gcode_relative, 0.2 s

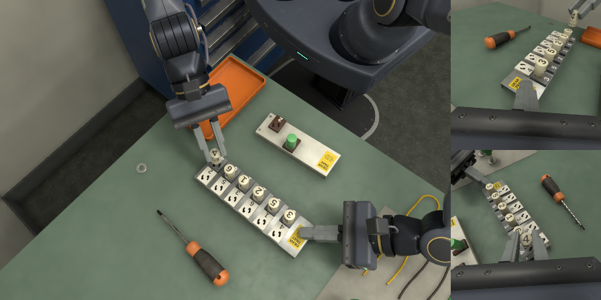R 536 167 100, 22 66 -72, 95 -32 0, 20. L 496 389 36, 58 -66 -48, -75 -66 -1, 0. Camera 671 431 737, -22 -36 -91, -77 63 -7

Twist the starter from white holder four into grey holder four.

T1 G91 G1 X0.3 Y-3.7 Z-18.4 A0.0 B0.0 C0.0 S0.0
T2 G91 G1 X0.0 Y0.0 Z0.0 A0.0 B0.0 C0.0 S0.1
